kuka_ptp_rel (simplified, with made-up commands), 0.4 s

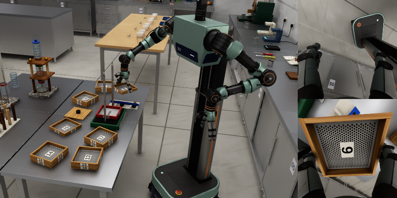R joints -30 62 92 61 -61 82, 292 -539 129, 0 0 -100, 17 -98 0, 126, tips 0 -83 140, 12 82 141, -12 82 142. L joints -59 23 137 12 -77 92, 123 280 163, 0 0 -100, -27 -96 0, 126, tips 0 75 145, 12 -74 147, -12 -74 147. Torso joints 846. Base. Camera 1144 1346 1085, -44 -77 -45, -88 48 4

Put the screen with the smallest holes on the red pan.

R: PTP_REL {A1 0.98, A2 -11.22, A3 12.29, A4 -14.93, A5 -10.04, A6 -5.63}
R: SET_middle({middle_x 0.0, middle_y -1.2, middle_z 0.0})
L: PTP_REL {A1 -0.05, A2 0.05, A3 0.01, A4 0.01, A5 0.06, A6 0.04}
